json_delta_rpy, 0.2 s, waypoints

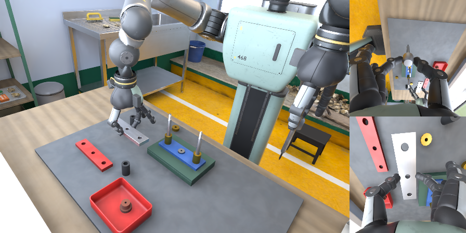R 599 -207 110, 0 0 -100, -99 12 0, 32, tips 0 -25 144, 23 85 142, 0 24 146, -23 86 142. L 518 213 296, 1 -1 -100, 99 -13 1, 20, tips 0 21 145, 23 -78 145, 0 -17 146, -23 -78 145. Base. Camera 998 221 532, -71 -46 -54, -59 81 8

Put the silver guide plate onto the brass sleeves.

{"right": {"position": {"x": -8.3, "y": 16.3, "z": 52.2}, "rotation": {"roll": -0.5, "pitch": -0.1, "yaw": 0.5}, "grip": 0.13, "thumb": {"thumb_x": 0.0, "thumb_y": 20.6, "thumb_z": -8.3}, "index": {"index_x": 0.0, "index_y": -4.6, "index_z": 2.2}, "middle": {"middle_x": 0.0, "middle_y": -30.7, "middle_z": -13.6}, "ring": {"ring_x": 0.0, "ring_y": -1.0, "ring_z": 0.0}}, "left": {"position": {"x": 0.0, "y": 0.3, "z": 0.3}, "grip": 0.04, "thumb": {"thumb_x": 0.0, "thumb_y": -12.9, "thumb_z": -5.0}, "index": {"index_x": 0.0, "index_y": -0.9, "index_z": -0.1}, "middle": {"middle_x": 0.0, "middle_y": 19.7, "middle_z": -8.8}, "ring": {"ring_x": 0.0, "ring_y": -0.9, "ring_z": -0.1}}}
